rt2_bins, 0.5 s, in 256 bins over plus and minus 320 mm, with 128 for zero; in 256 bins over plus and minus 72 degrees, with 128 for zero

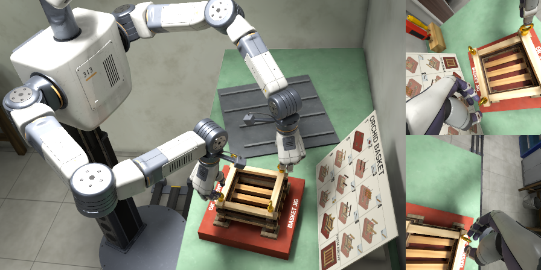R 521 -53 213, 4 47 -88, -21 -86 -47, 18, tips 15 30 124, 23 63 125, 6 63 126, -10 40 66, -21 39 60. L 648 133 212, -20 43 -88, -50 73 47, 18, tips 15 -30 125, 24 -64 126, 6 -63 125, -10 -41 66, -22 -40 59. Base. Camera 968 -679 1198, -43 57 -70, 86 49 -12

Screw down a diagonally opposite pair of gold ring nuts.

0 128 128 128 128 128 128 208 128 128 128 128 128 128 128 128 128 128 128 128 128 128 128 126 128 128 127 128 29 206 128 128 128 128 128 128 128 128 128 128 128 128 128 128 128 128 128 128
